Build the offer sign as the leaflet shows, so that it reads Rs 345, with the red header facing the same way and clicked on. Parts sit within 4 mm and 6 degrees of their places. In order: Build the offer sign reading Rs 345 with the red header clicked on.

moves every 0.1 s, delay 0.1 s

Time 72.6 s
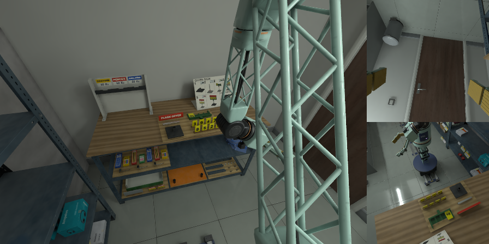C539 R613640380584551519478500598176e543479355

hold
B505500500
B516500500
B531500501
B543500501
B549500501
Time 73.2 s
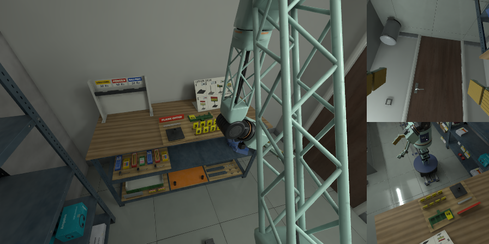C539 R613640380584551520477500597176e543479353

B548500501
B541500500
B528500500
B513500500
hold
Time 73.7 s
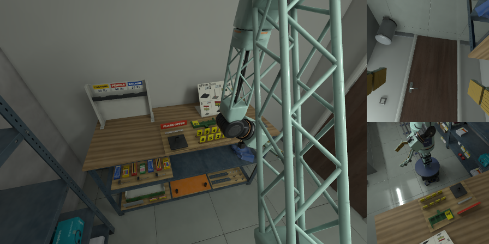C539 R613640380584551518478500598176e543479355

hold
hold
hold
hold
R500501500
R500505500e500505500
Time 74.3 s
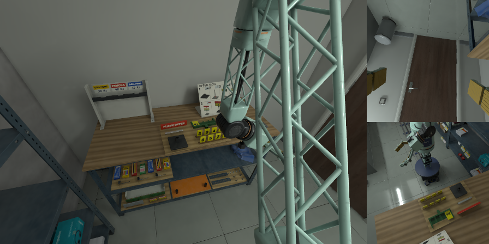C539 R613640380584551519478500598176e543479355

R500512500e500512499
R500518500e500518499
R500523500e500523502
R500527500e500527507
R500524500e500524504
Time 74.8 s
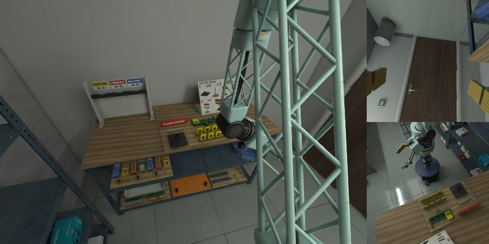C539 R613641380584551519478500598176e543480356

R500520500e500520500
R500519499e500518498
R500521501e500520500
R500521500e500520500
R500519500e500519498
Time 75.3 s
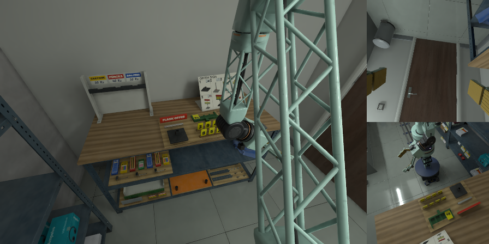C539 R613642380584551519478500598176e543481358

R500520500e500520499
R500521500e500520500
R500520500e500519499
R500517500e500517496
R500512500e500512491
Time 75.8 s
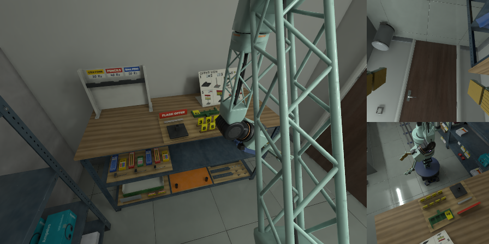C539 R613642380584551519478500598176e543481358

R500506500
hold
hold
hold
hold
